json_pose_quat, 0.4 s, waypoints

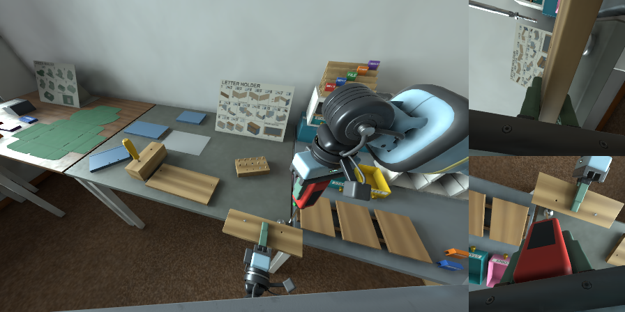R 380 -191 1019, 0 0 -100, -19 98 0, 42. L 377 -115 812, 95 -33 1, 0 -1 -100, 16. Base. Head -3 45. Camera 182 -4 1345, 71 -4 -70, -5 -100 0
{"right": {"position": [0.380, -0.191, 1.019], "rotation": [0.001, 0.095, -0.996, 0.001], "gripper": 0.042}, "left": {"position": [0.377, -0.115, 0.812], "rotation": [0.409, -0.413, 0.572, -0.579], "gripper": 0.016}, "base": [0.000, 0.000, 0.000], "head": [-0.052, 0.778]}

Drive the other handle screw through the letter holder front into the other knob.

{"right": {"position": [0.381, -0.191, 1.019], "rotation": [-0.001, 0.098, -0.995, 0.001], "gripper": 0.032}, "left": {"position": [0.419, -0.135, 0.801], "rotation": [0.420, -0.416, 0.564, -0.577], "gripper": 0.000}}
